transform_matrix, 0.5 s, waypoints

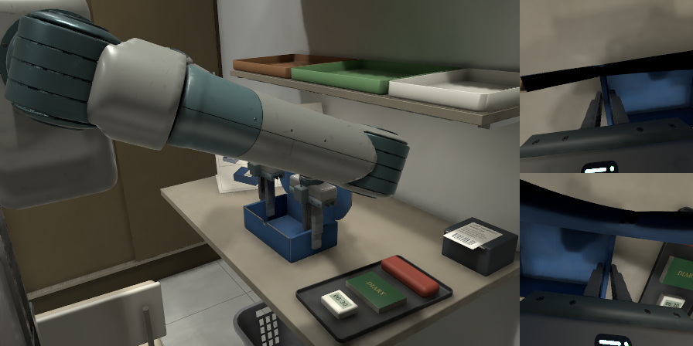R 581 10 39, 0 -1 -100, 5 -100 1, 20. L 577 236 36, 1 0 -100, 6 -100 0, 20. Base. Camera 41 -753 581, 43 83 -35, 88 -48 -5
right matrix: 0.999 0.050 -0.004 0.581 0.050 -0.999 -0.009 0.010 -0.005 0.009 -1.000 0.039; gripper: 0.020
left matrix: 0.998 0.055 0.006 0.577 0.055 -0.998 -0.003 0.236 0.006 0.003 -1.000 0.036; gripper: 0.020
base: 0.000 0.000 0.000

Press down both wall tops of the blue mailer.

right matrix: 0.999 0.051 -0.005 0.580 0.051 -0.999 -0.008 0.010 -0.005 0.008 -1.000 0.096
left matrix: 0.999 0.053 0.005 0.574 0.053 -0.999 -0.002 0.236 0.005 0.002 -1.000 0.094
